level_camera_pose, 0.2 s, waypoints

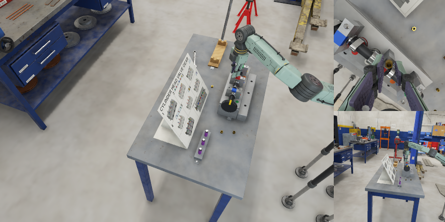R 348 924 958, 0 100 0, -35 0 94, 21. Base. Camera 1107, -2 80 60, 100 3 0
R587731490500600500465500594021 B500500500

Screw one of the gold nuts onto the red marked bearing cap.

R586731490500600500405500530007
